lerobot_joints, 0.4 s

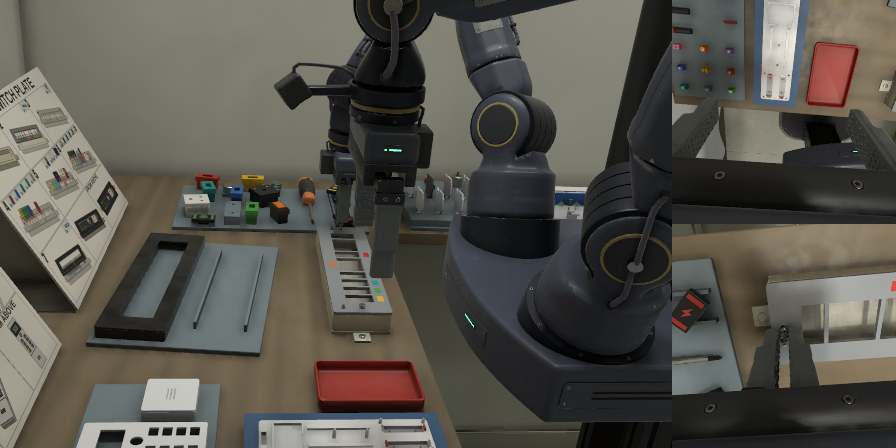R joints 46 21 38 131 -53 42 34, 320 -274 68, 0 0 -100, 0 100 0, 8. L joints -22 2 -17 109 -20 72 12, 362 249 255, 0 0 -100, 0 -100 0, 110. Torso joints 506. Base. Camera 481 869 529, -12 -91 -38, -99 10 7
{"right_j1.pos": 45.7, "right_j2.pos": 20.9, "right_j3.pos": 38.1, "right_j4.pos": 131.0, "right_j5.pos": -53.4, "right_j6.pos": 41.9, "right_j7.pos": 33.8, "right_grip.pos": 7, "left_j1.pos": -22.5, "left_j2.pos": 2.1, "left_j3.pos": -16.9, "left_j4.pos": 109.3, "left_j5.pos": -20.5, "left_j6.pos": 71.9, "left_j7.pos": 12.5, "left_grip.pos": 100, "t1.pos": 505.7, "forward.pos": 0.0, "left.pos": 0.0, "turn_left.pos": 0.0}

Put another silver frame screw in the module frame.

{"right_j1.pos": 46.3, "right_j2.pos": 23.0, "right_j3.pos": 38.4, "right_j4.pos": 131.4, "right_j5.pos": -56.9, "right_j6.pos": 41.4, "right_j7.pos": 36.6, "right_grip.pos": 0, "left_j1.pos": -22.5, "left_j2.pos": 2.0, "left_j3.pos": -16.9, "left_j4.pos": 109.3, "left_j5.pos": -20.5, "left_j6.pos": 72.0, "left_j7.pos": 12.5, "left_grip.pos": 100, "t1.pos": 505.6, "forward.pos": 0.1, "left.pos": 0.0, "turn_left.pos": 0.0}
